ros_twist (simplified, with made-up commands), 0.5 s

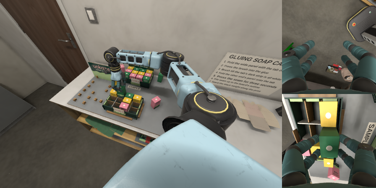R 518 -277 145, -13 6 -99, 44 -89 -11, 34, tips 19 -24 130, 19 26 131, -19 25 131, -19 -25 131. L 403 391 239, 0 -1 -100, -65 -76 1, 58, tips 18 37 131, 19 -37 131, -19 -37 131, -19 37 131. Base. Head -46 50. Camera 107 -55 613, 44 -46 -77, -72 -70 0

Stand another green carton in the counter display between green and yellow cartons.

right_twist: {linear: {x: -0.019, y: 0.009, z: -0.049}, angular: {x: -0.10, y: -0.23, z: 0.00}}
right_gripper: {position: 0.019}
right_thumb: {thumb_x: 0.000, thumb_y: 0.000, thumb_z: 0.000}
right_index: {index_x: 0.000, index_y: 0.000, index_z: 0.000}
right_middle: {middle_x: 0.000, middle_y: 0.000, middle_z: 0.000}
right_ring: {ring_x: 0.000, ring_y: 0.000, ring_z: 0.000}
left_twist: {linear: {x: 0.000, y: 0.000, z: 0.000}, angular: {x: 0.00, y: 0.00, z: 0.00}}
left_gripper: {position: 0.059}
left_thumb: {thumb_x: 0.000, thumb_y: 0.000, thumb_z: 0.000}
left_index: {index_x: 0.000, index_y: 0.000, index_z: 0.000}
left_middle: {middle_x: 0.000, middle_y: 0.000, middle_z: 0.000}
left_ring: {ring_x: 0.000, ring_y: 0.000, ring_z: 0.000}
cmd_vel: {linear: {x: 0.000, y: 0.000}, angular: {z: 0.000}}
head: {pan: 0.00, tilt: 0.00}
